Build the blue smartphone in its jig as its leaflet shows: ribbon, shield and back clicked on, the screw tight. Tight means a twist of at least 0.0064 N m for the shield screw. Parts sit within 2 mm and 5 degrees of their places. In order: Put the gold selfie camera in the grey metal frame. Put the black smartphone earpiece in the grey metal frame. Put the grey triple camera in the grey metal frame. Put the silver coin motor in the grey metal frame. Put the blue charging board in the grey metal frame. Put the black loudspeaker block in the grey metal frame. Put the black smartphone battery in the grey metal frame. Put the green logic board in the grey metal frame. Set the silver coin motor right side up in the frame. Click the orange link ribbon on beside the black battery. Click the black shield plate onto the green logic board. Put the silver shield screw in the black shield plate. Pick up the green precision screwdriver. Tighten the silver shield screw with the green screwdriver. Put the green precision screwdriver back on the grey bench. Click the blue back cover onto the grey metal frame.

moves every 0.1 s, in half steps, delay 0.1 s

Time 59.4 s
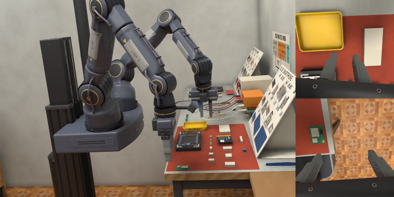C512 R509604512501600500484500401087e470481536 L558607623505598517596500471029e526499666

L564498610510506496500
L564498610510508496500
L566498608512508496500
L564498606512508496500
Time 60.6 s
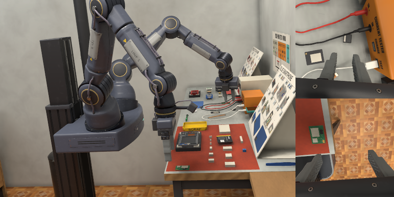C512 R509604512501600500484500401087e470481536 L599608689517592535590501456029e529507691

L512544520
L500530500
hold
L498498500500500498500
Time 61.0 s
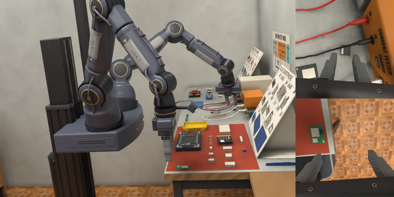C512 R509604512501600500484500401087e470481536 L601616693518592536589500455029e532513692

hold
L498500500
L496508500
L494516500
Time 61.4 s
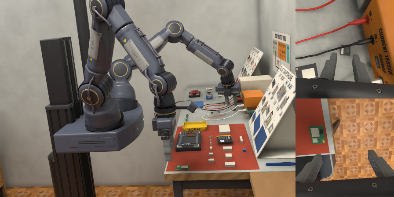C512 R509604512501600500484500401087e470481536 L601616693518591536589500455029e532513692

L496520500500498500500
L496518500
L498514500
L500508502
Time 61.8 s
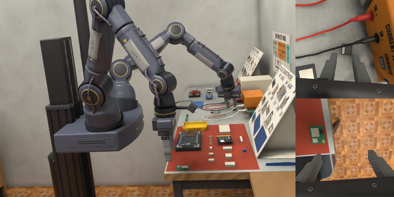C512 R509604512501600500484500401087e470481536 L601620693518591536590500456029e533515692

L504504510
L508502516
L510500518
L510500516
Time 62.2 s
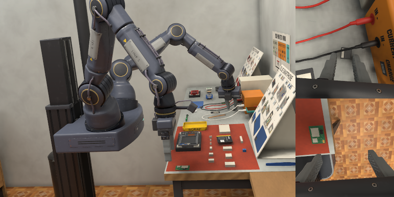C512 R509604512501600500484500401087e470481536 L603621696518591536590500456029e534517693

L506500510
L500502504
L498502502
L498504502
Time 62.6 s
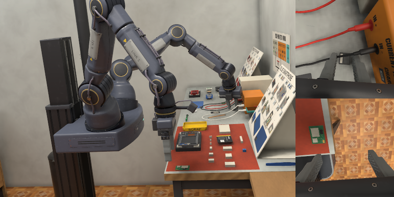C512 R509604512501600500484500401087e470481536 L604621697518592536590500456029e535518693

hold
hold
L498498500500500500497
hold
hold
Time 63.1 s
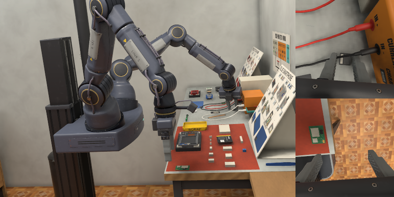C512 R509604512501600500484500401087e470481536 L604622697518591536590500456029e535518693

hold
L500498500500500498497
hold
L498498500500500500497
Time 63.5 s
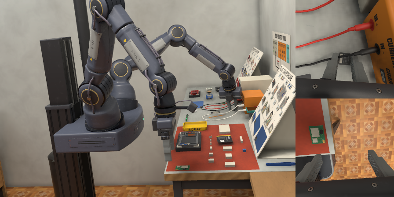C512 R509604512501600500484500401087e470481536 L604622697519591536590499456022e535518693

hold
hold
L494496496
L490494490
L488488482
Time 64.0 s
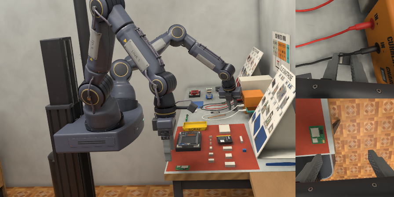C512 R509604512501600500484500401087e470481536 L603622696518591536590500456022e535518693

L486484480
L488476486
L492472494
L498480498
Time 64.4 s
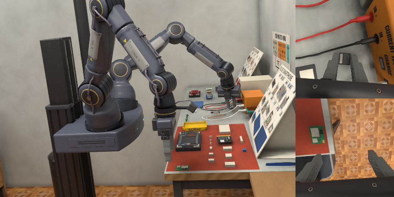C512 R509604512501600500484500401087e470481536 L601618693518591536590500456022e533515692

hold
hold
L498498502
L498494502
L498472500
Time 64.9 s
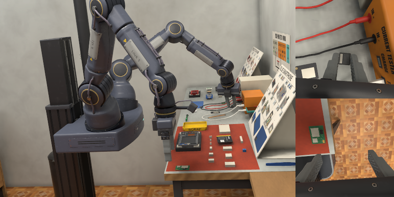C512 R509604512501600500484500401087e470481536 L601617693518591536590500456022e533513692

L494450492500502500500
L478446462500512500500
L460460428500522500500e474458488
L448476402500530500500e478460480
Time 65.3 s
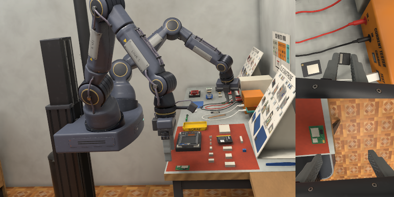C512 R509604512501600500484500401087e470481536 L598608688520591535587500451022e528505691

L442490392500532500500e484468470
L440498388500532500500e488474464
L438500390500532500500
L438500390500534500500
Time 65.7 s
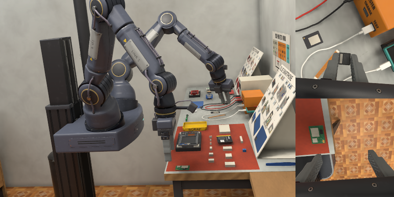C512 R509604512501600500484500401087e470481536 L588606669527591531576500435022e525500686

L440498392500534500500
L440498388500534500500
L440500388500532502500
L438500388500534502500
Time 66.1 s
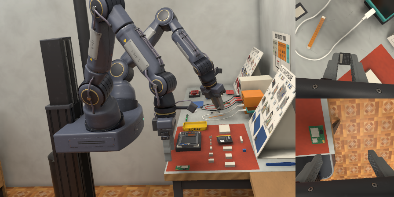C512 R509604512501600500484500401087e470481536 L574606643535591523555500416022e523496674

L438500390500534500500
L438500390498532500500e502504448
L438498390498532500500e502508448
L438498390500534500500
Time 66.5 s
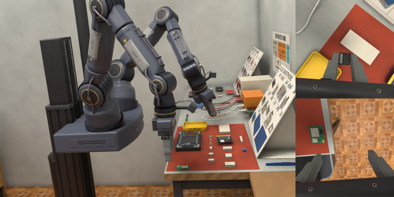C512 R509604512501600500484500401087e470481536 L561606619538591514534500406022e523497663

L438500392500534500500
L438500390500534500500
L438498390500532500500
L438498388498532500500
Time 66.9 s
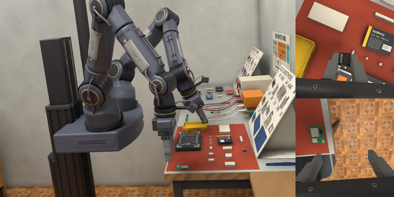C512 R509604512501600500484500401087e470481536 L550606599541591506513500401022e522498652

L440502392498532500500
L444518406500530500500
L454532424500524500500
L474542458498514500500e506536458
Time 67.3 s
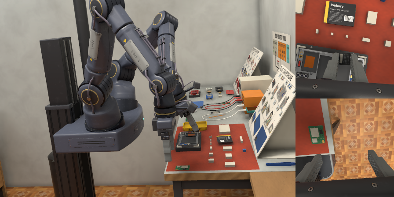C512 R509604511501600500484500401087e470481536 L537609575541591496488501401022e519504634

L490540484
L498526500
hold
hold
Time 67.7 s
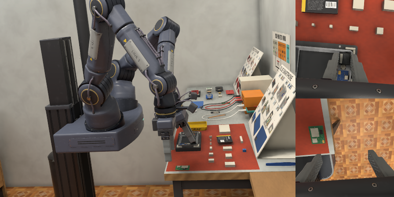C512 R509604512501600500484500401087e470481536 L535615571540591494484500401022e520508631

L500498504
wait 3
L500498502
hold
hold
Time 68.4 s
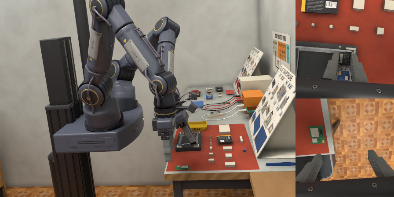C512 R509604512501600500484500401087e470481536 L535615571541591493484500401022e520508631

hold
L500504502
L500508502
L500508502
hold
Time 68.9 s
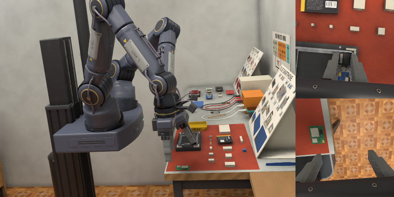C512 R509604512501600500484500401087e470481536 L535617571540591493484500401022e521509631

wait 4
L498498500
hold
hold
hold
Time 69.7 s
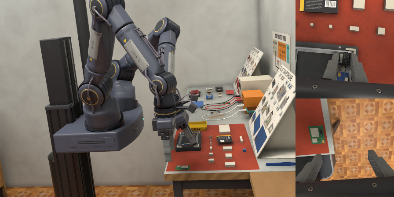C512 R509604512501600500484500401087e470481536 L535617571541591493484500401022e521509631

L498498504
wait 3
L498498502500500500504
hold
hold
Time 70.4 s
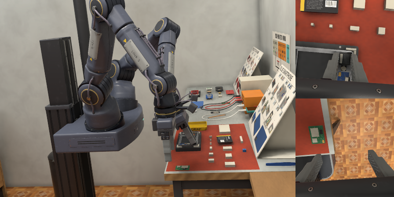C512 R509604512501600500484500401087e470481536 L535617571540591494484500401024e521509631

hold
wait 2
L498492502
L498482502500498500490
L500462508500494500500
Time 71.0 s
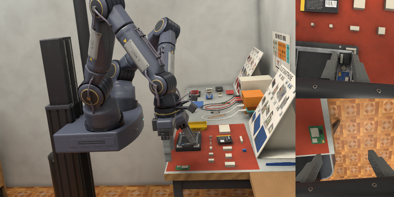C512 R509604512501600500484500401087e470481536 L535616571540591494484500401026e520508631

L506450518500484502500
L516458546500460506500
L524478572500436508500
L530492586498422508500
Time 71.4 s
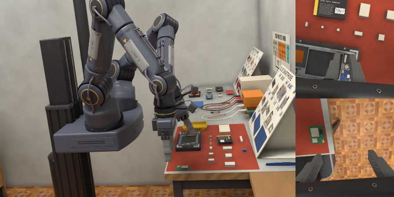C512 R509604512501600500484500401087e470481536 L536608575539592499498500400016e520504635

R502498506 L530498590498418508500
R516500524 L526500588496418510500
R534502546 L526500588496418508500e520500548
R556504572 L528500586494418508500
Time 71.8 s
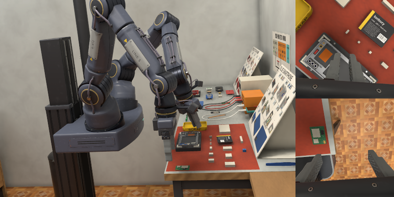C512 R511604514501600500484500401087e472481537 L543608595526595518559500419016e523502646

R570504590 L526500586494420506500
R580504602 L526500586492418504500
R580506604e566512552 L526500582492418504500
R580506604e566516558 L528498580490418502500
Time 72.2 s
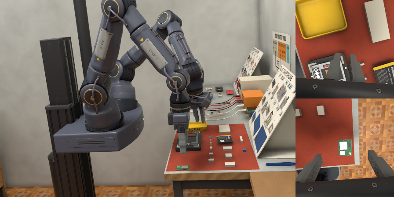C512 R524605530500600500484500401087e480483543 L548608610511596524591500459016e525501654

R580506604 L528498580490420500500
R580506604 L528500580490420500500
R580506602 L528500578490420498500
R582506604 L530500578492418496500
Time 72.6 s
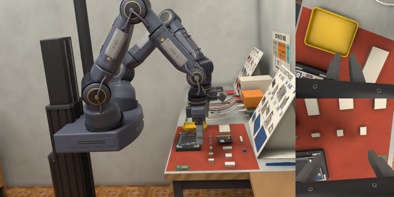C512 R541607551500600499484499401087e493486555 L555608627497598519599500517016e526499667

R582506604 L530498578492418496500
R578508600 L532498578492418494500
R572510592 L534498580492418492500
R550522564 L534498578494418492500
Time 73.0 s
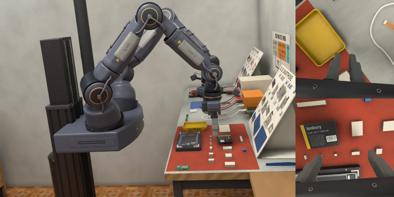C512 R561609575500600499484499401087e506495571 L562608645491599508567500574016e523497680

R526534536 L534498578496418492500
R508526512 L534498578498418490500
R502510502 L534500578498418490500
L532510576500422490500
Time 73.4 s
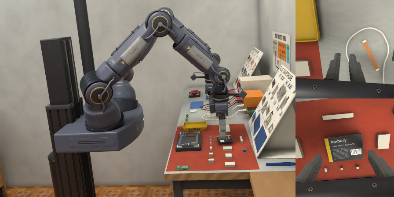C512 R566614582501600499484500401087e510500574 L570608661495600501514500599016e520495686

L530522570502430492500e510514516
L518536544502456494500
L506544518500480498500
L498532502
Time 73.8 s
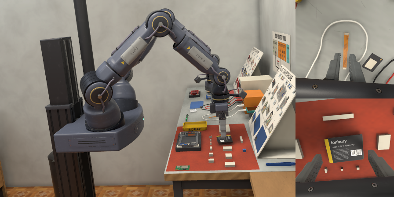C512 R566614582501600500484500401087e510500574 L575612673500600500474500596016e522498688

hold
hold
L498498498
hold
hold
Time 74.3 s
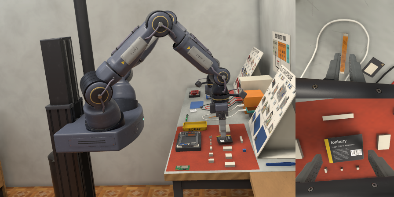C512 R566614582501600500484500401087e510500574 L575617673500600500472500596016e524500688

R498498498 L500498498
L498498496
L498498496
R498500498
hold
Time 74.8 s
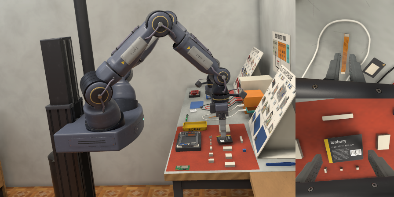C512 R566614582501600500484500401087e510500574 L575617673500600500472500596016e524500688

hold
R500510500500496500500
R502520500500492500500
R500526498
R500522500502496500500
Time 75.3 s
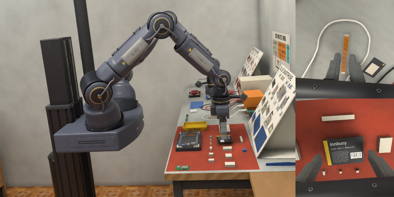C512 R567618582501600500488500401087e512502574 L575617673500600500472500596016e524500688

R498518500
R498512500
R500504498
hold
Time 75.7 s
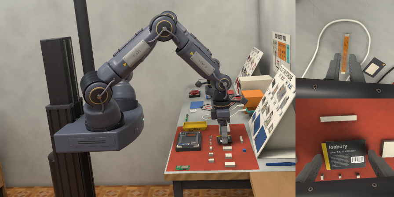C512 R567621582500600500488500401087e514504574 L575617673500600500472500596016e524500688

hold
R498498500500500500497
hold
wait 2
R498500498500500500497
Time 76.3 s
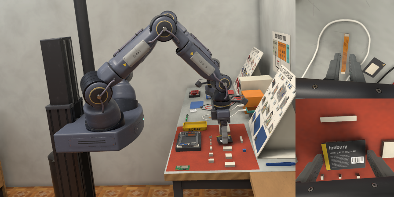C512 R567621582500600500488500401084e514504574 L575617673500600500472500596016e524500688

hold
R498498500500500500497
R498498500
R498498500500500500497
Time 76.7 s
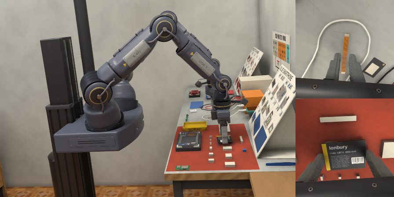C512 R567621582500600500488500401079e514504574 L575617673500600500472500596016e524500688

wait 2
R498490500
R498480498
R498472498
R498470498
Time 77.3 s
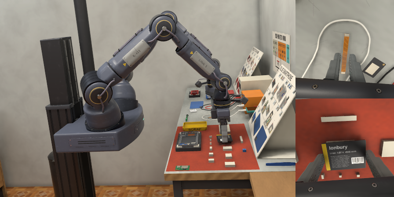C512 R567619582500600500488500401079e513503574 L575617673500600500472500596016e524500688

R498480500
hold
hold
hold
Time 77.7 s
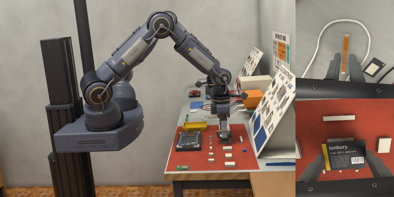C512 R567615582500600500488500401079e511501573 L575617673500600500472500596016e524500688

R484486500
R466476502
R436478506500502498500
R410490508500504500500
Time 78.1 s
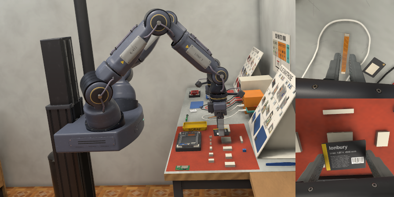C512 R562612582500600500488500401079e509498573 L575617673500600500472500596016e524500688

R394496510500504500500
R390500508500504500500
R396502508500504500500
R408508508500504502500
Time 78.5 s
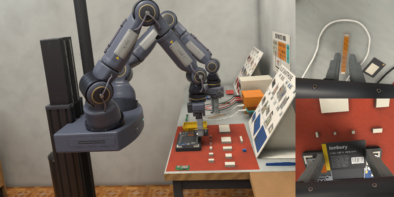C512 R539612584501600500485500401079e497487574 L575617673500600500472500596016e524500688

R442518504
R474526502
R490522500
R496508500
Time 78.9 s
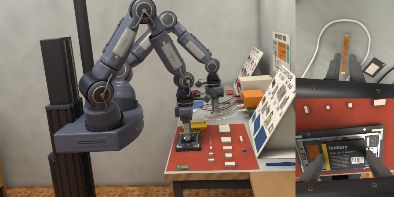C512 R531617585500600500484500401079e497487576 L575617673500600500472500596016e524500688

hold
hold
R500504500
R498510500
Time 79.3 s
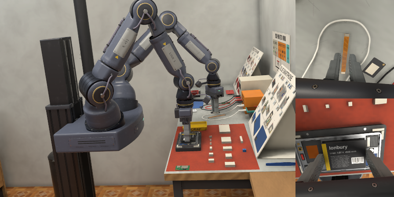C512 R531617585500600500484500401079e498488576 L575617673500600500472500596016e524500688

R498510498
R498506498
hold
hold
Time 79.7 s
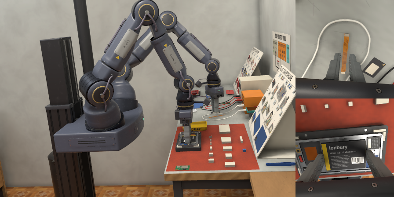C512 R531618585500600500484500401079e499489576 L575617673500600500472500596016e524500688

R498502500500500498504
hold
hold
hold
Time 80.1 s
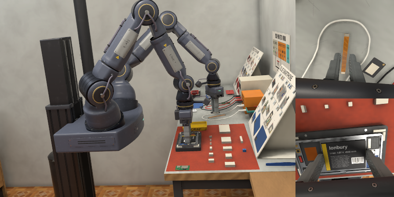C512 R531618585501600499484500401079e499489577 L575617673500600500472500596016e524500688

hold
hold
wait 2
R498490498
R496476496500500500460
